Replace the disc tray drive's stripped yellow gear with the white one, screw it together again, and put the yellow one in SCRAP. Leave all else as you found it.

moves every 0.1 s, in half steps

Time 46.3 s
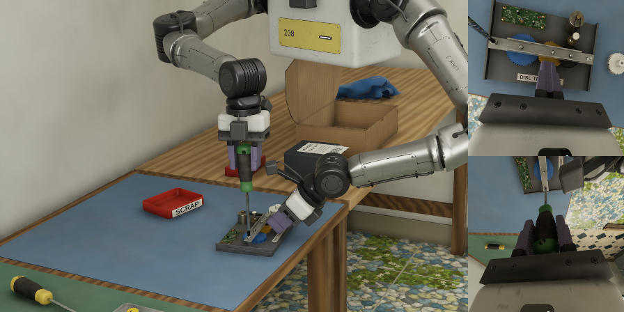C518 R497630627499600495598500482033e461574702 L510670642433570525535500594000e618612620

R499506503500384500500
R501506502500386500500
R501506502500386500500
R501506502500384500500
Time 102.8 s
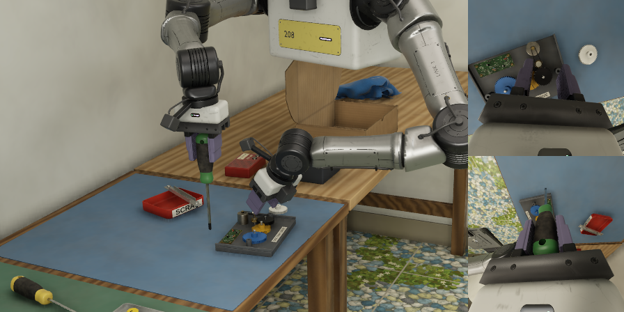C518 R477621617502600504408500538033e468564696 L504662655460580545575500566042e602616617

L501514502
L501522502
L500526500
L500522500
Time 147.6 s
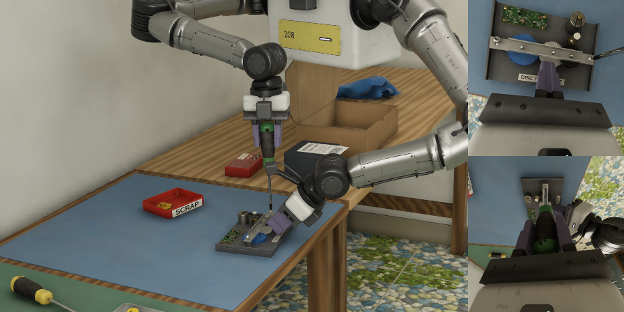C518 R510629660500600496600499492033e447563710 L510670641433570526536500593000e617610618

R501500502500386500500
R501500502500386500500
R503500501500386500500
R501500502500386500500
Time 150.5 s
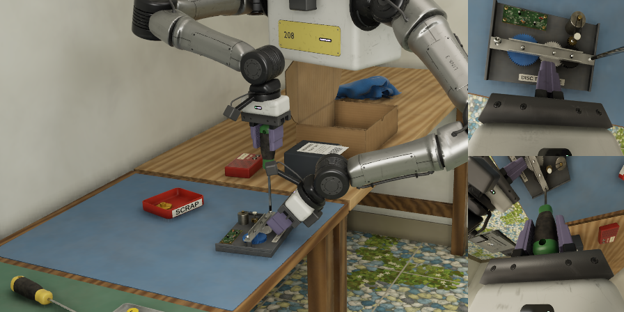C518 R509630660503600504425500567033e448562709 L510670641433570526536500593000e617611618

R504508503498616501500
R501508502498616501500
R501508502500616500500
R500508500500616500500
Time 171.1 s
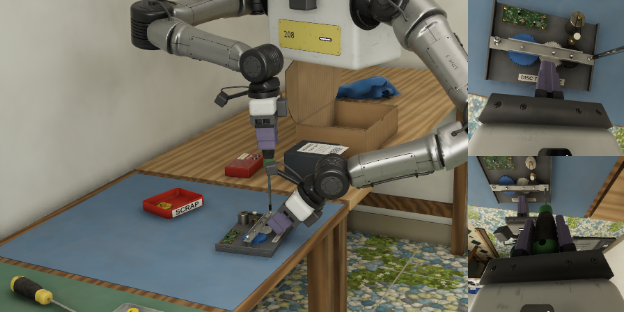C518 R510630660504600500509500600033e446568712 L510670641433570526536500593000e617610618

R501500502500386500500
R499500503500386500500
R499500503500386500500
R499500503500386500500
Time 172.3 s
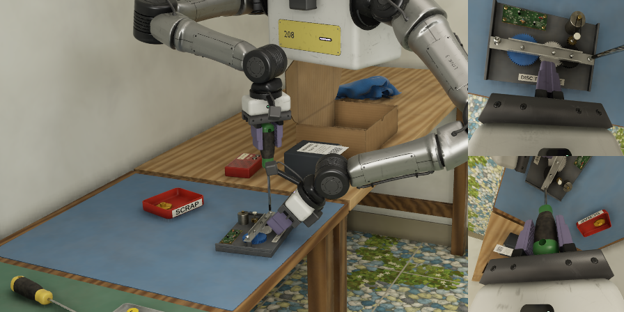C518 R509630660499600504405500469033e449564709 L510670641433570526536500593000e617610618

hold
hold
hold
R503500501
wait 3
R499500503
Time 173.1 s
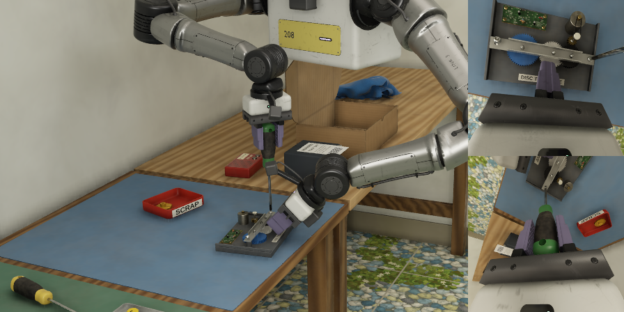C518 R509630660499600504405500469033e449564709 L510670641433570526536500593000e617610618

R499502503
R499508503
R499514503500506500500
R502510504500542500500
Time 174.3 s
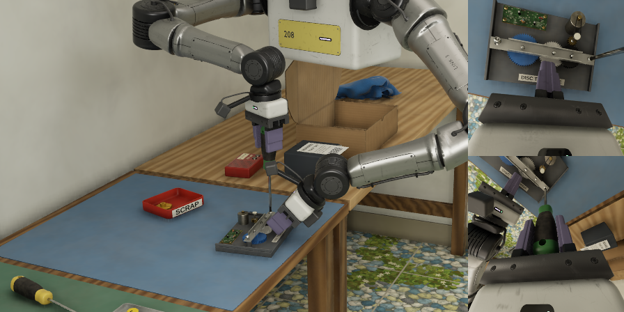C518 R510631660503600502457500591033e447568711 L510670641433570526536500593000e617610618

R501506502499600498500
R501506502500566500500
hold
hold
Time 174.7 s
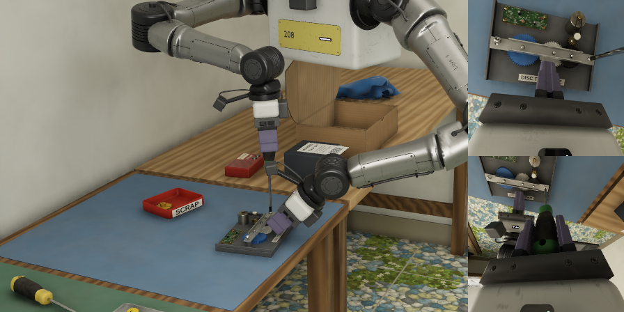C518 R510631660504600500502500600033e447569711 L510670641433570526536500593000e617610618

hold
R501506502499528498500
R501506502500550500500
R503506501500540500500
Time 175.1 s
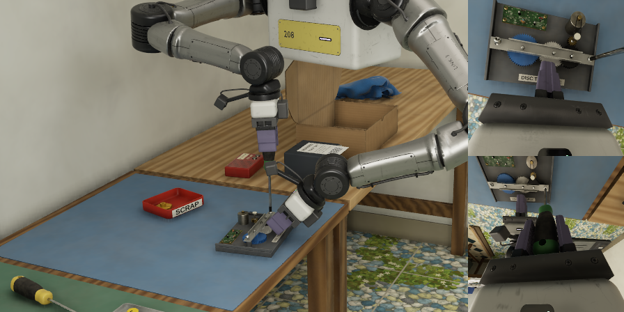C518 R510631660504600499519500598033e446570712 L510670641433570526536500593000e617610618

hold
hold
hold
R502504504499492498500
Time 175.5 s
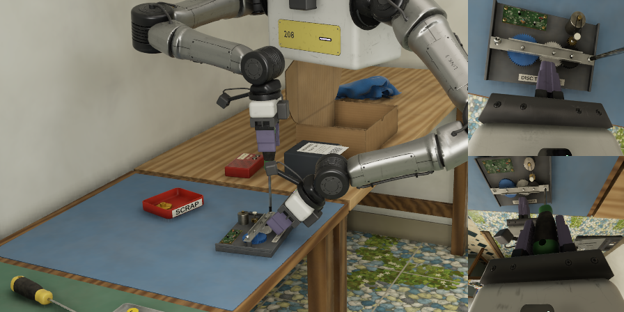C518 R510631660503600499525500597033e447570711 L510670641433570526536500593000e617610618

R502502504499482498500
R502492504499484498500
R500480500502492499500
R493478495502492499500
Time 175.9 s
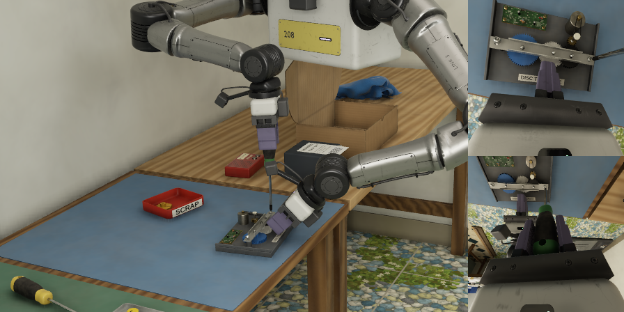C518 R510629660504600499516500599033e446569712 L510670641433570526536500593000e617610618

R482486487500488500500
R469488473500478500500
R460486460500470500500
R459486447500464500500
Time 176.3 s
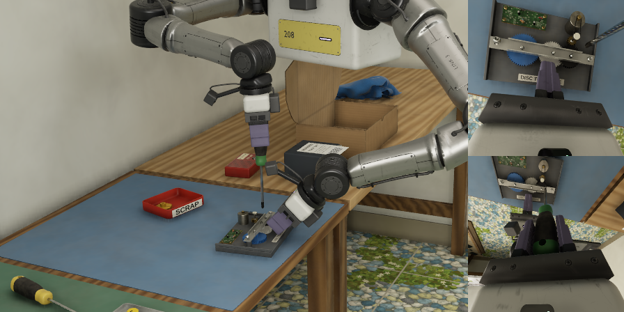C518 R504626654504600500501500600033e446567712 L510670641433570526536500593000e617610618

R464492438500462500500
R470496432500462500500
R474500430498462501500
R484500429498460501500
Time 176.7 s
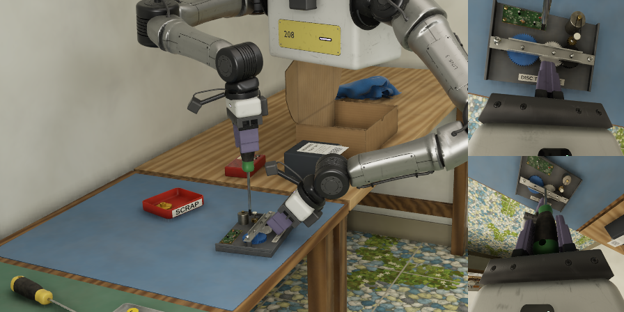C518 R497625640504600502474500596033e451566707 L510670641433570526536500593000e617610618

R492502432500462500500
R502508443500468500500
R506514459498474501500
R504514478498484501500
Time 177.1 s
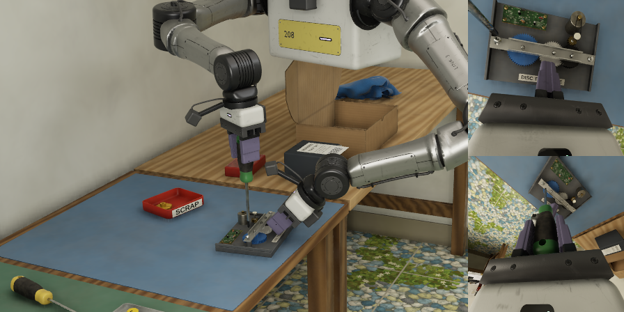C518 R497626628504600502451500587033e461568700 L510670641433570526536500593000e617610618

R503512492500488500500
R500508500500466500500
R501506502500436500500
R501504502500420500500
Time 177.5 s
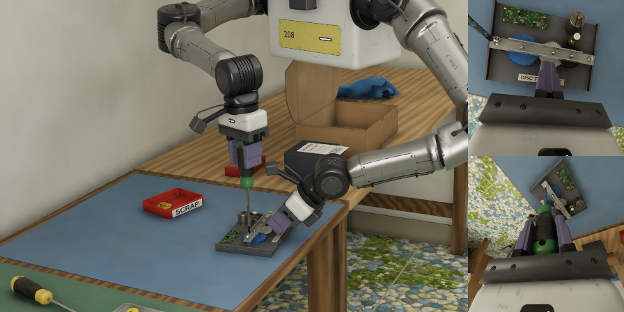C518 R497628627503600503430500572033e463569699 L510670641433570526536500593000e617610618

R501504502500418500500
R499502503500418500500
R499502503500424500500
R498502501500450500500
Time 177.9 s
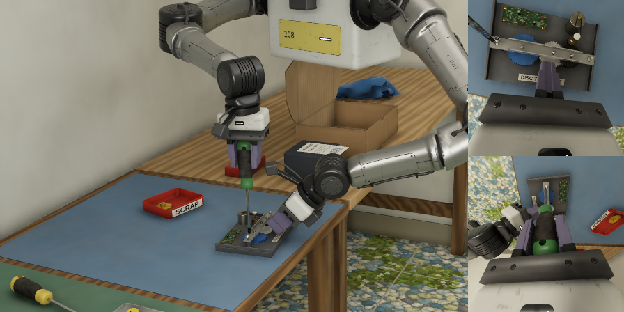C518 R497628627501600504402500521033e464569699 L510670641433570526536500593000e617610618

hold
hold
hold
R500498504
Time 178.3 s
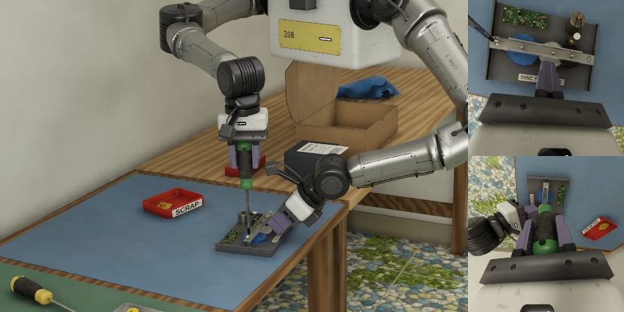C518 R497628627501600504401500513033e464569699 L510670641433570526536500593000e617610618

R499496507
R497498508
R496502506
R498506505
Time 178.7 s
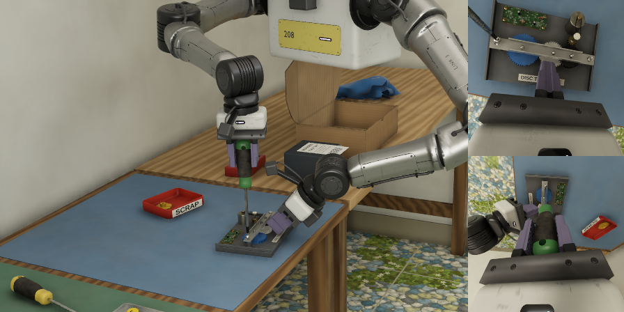C518 R496628628501600504401500513033e463569699 L510670641433570526536500593000e617610618

R499506503
R501506502
R501506502
R503504501
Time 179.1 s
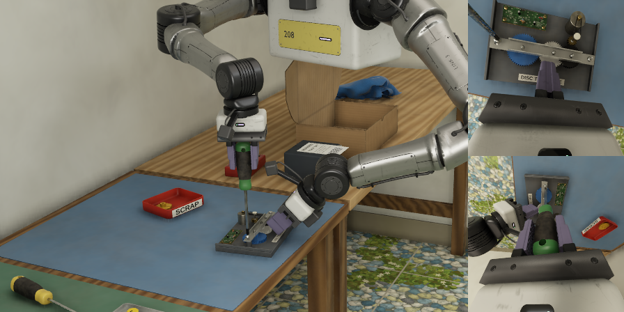C518 R496630628501600504401500513033e463570700 L510670641433570526536500593000e617610618

R502502499
R503500496
R503500496
R504500498
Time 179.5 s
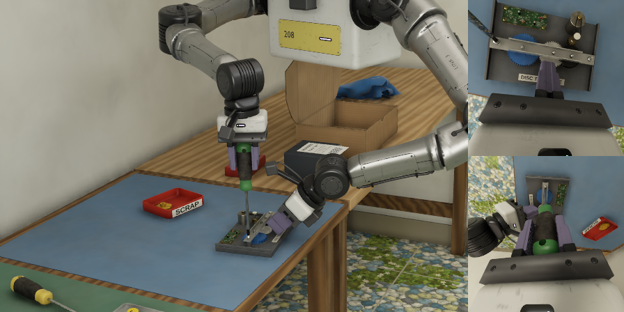C518 R496630627501600504401500513033e464570699 L510670641433570526536500593000e617610618

R504500498
R502502499
hold
hold
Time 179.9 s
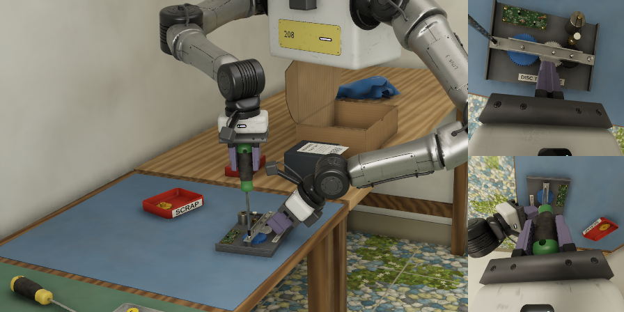C518 R497630627501600504401500513033e464570699 L510670641433570526536500593000e617610618

hold
hold
hold
hold
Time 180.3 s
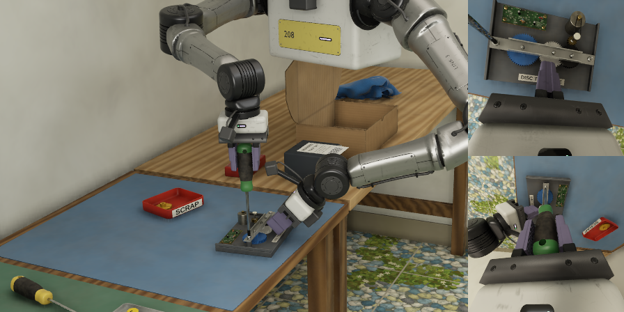C518 R497630627501600504401500513033e464570699 L510670641433570526536500593000e617610618

R501502502
R499504503
hold
R501504502
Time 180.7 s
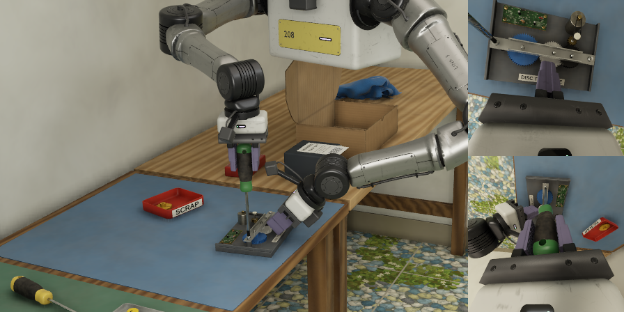C518 R496630627501600504401500513033e464570699 L510670641433570526536500593000e617610618

R501504502
R501502502
R501496502
R501490502
R501490502
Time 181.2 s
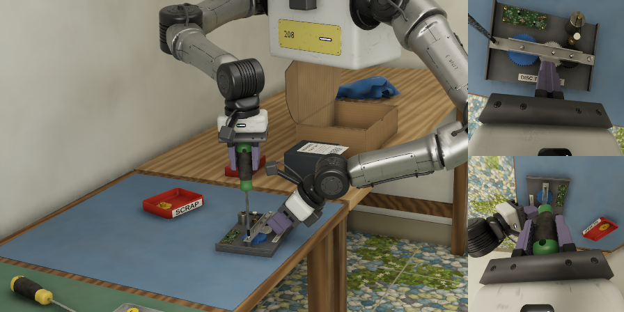C518 R496629627501600504401500513032e464570699 L510670641433570526536500593000e617610618

hold
hold
hold
hold
R501508502
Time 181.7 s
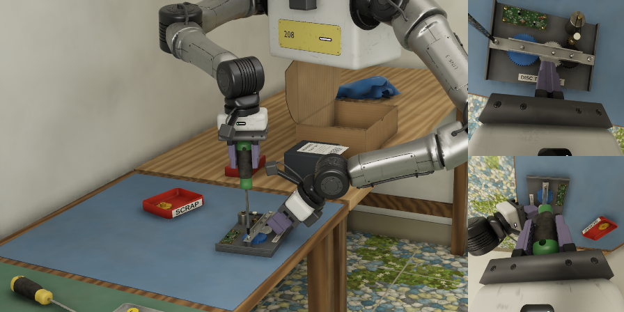C518 R496629627501600504401500513032e464569699 L510670641433570526536500593000e617610618

R501516502500506500500
R501514502500546500500
R501506502500588500500
R501506502500610500500
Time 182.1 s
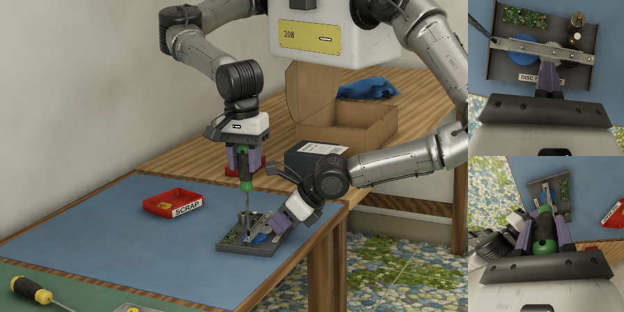C518 R497630627502600504415500552032e464570699 L510670641433570526536500593000e617610618

R503506501500616500500
R503506501500616500500
R503506501500614500500
R501506502500614500500
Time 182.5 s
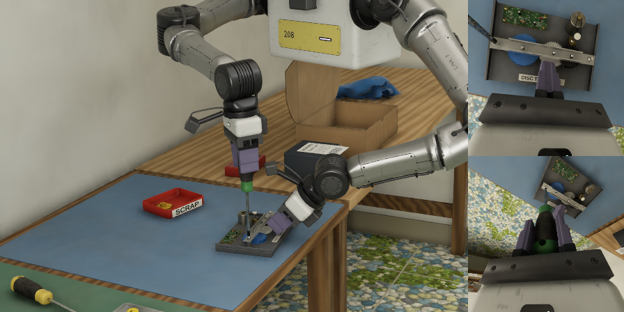C518 R497630626504600501480500598032e463571700 L510670641433570526536500593000e617610618

R501506502500616500500
R501506502500618500500
R501506502500616500500
R500506500500616500500
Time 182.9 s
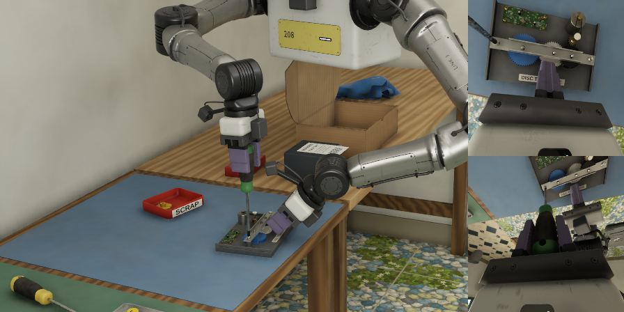C518 R497630626503600497559500580032e461571700 L510670641433570526536500593000e617610618

R498506501500616500500
R499506503500616500500
R499506503500616500500
R499506503500616500500
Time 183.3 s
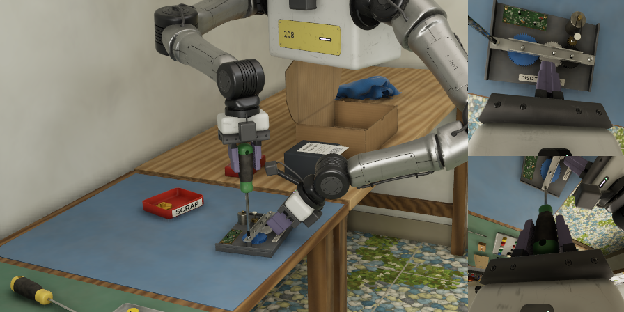C518 R496630626500600496600500510032e461570701 L510670641433570526536500593000e617610618

R499506503500616500500
R499506503500614500500
R499506503500616500500
R500506504500616500500
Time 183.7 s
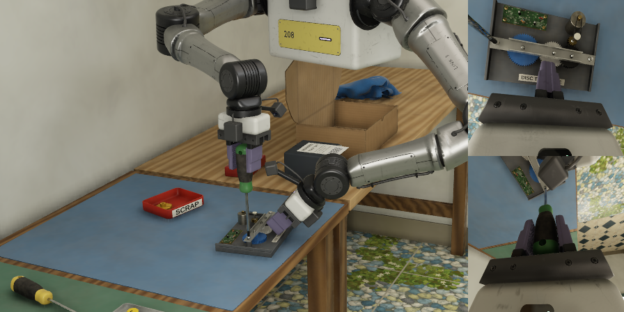C518 R496630626497600497574500433032e462570700 L510670641433570526536500593000e617610618

R500506504500616500500
R500506504500616500500
R500506504499616498500
R502506504499614498500
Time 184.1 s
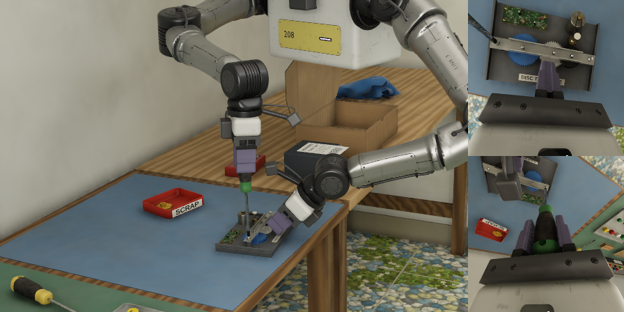C518 R496630626496600500500500400032e463571699 L510670641433570526536500593000e617610618

R502504504500608500500
R502498504500570500500
R502492504500520500500
R501490502500458500500
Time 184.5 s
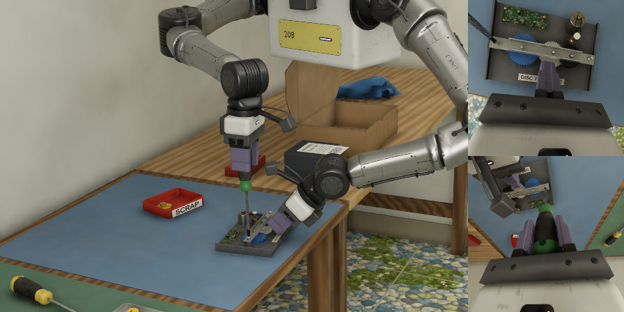C518 R496629627496600501466500406032e464571699 L510670641433570526536500593000e617610618

R500494500502412499500
R501498497502392499500
R502500499500388500500
R502500499500386500500
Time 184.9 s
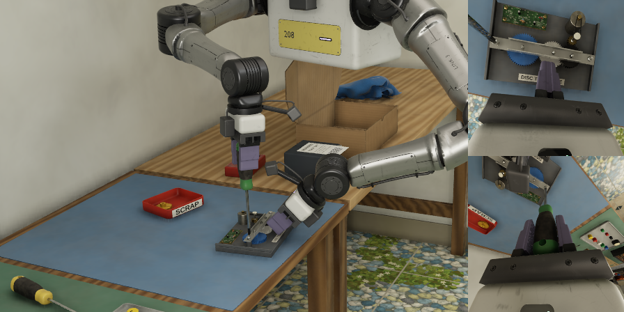C518 R496629626496600498542500409032e463570699 L510670641433570526536500593000e617610618

R500500500500386500500
R500500500499386498500
R501500502499384498500
R503502501500386500500
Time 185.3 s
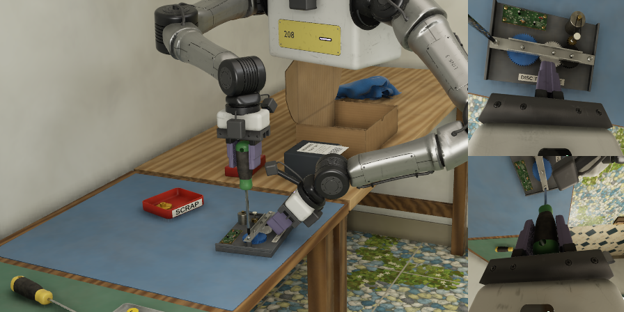C518 R496629626499600496595500470032e461570700 L510670641433570526536500593000e617610618

R503502501500386500500
R503500501500386500500
R502500504500386500500
R502500504500386500500
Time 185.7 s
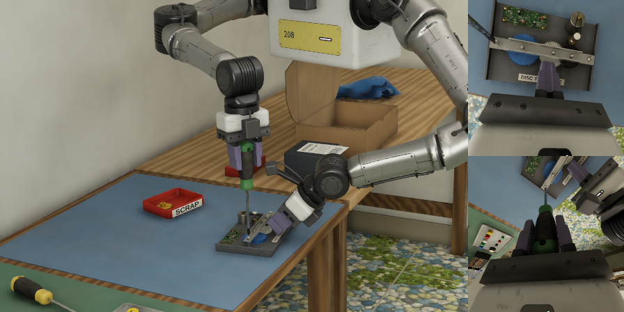C518 R497629626502600496587500550032e461570701 L510670641433570526536500593000e617610618

R501500502500386500500
R503500501500386500500
R504500503500386500500
R502500504500386500500
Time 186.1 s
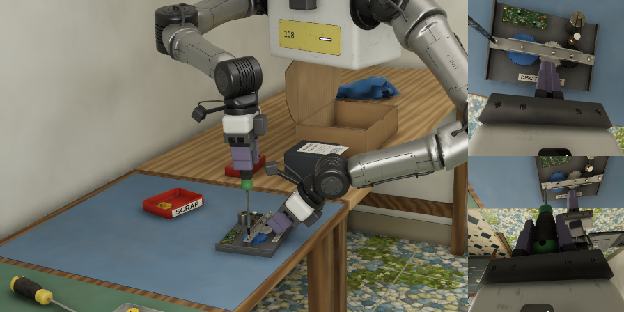C518 R497629626504600499522500598032e461570700 L510670641433570526536500593000e617610618

R500500504500386500500
R499500503500386500500
R499500503500384500500
R499500503500386500500
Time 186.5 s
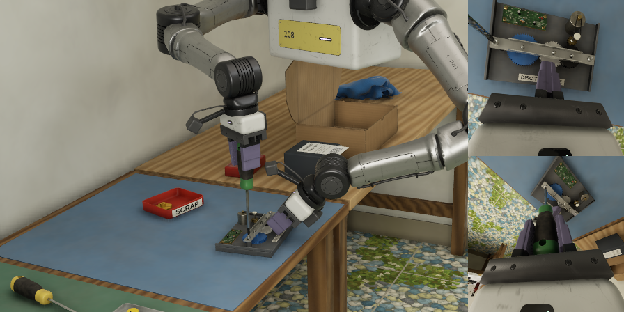C518 R497629627504600502442500582032e462570700 L510670641433570526536500593000e617610618

R499500503500386500500
R499500503500386500500
R499502503500392500500
R498502501500430500500
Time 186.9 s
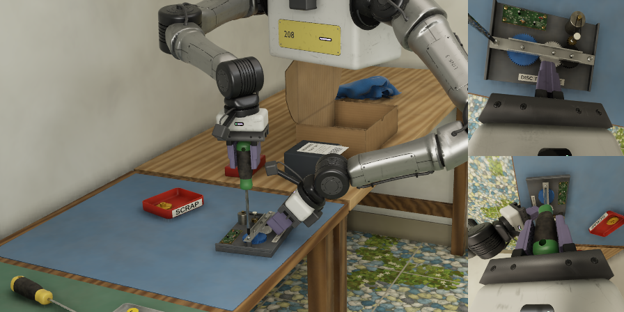C518 R496629627501600504402500518032e463570699 L510670641433570526536500593000e617610618

hold
R501500502
R501500502500500500500
R501500502
hold
R502500504
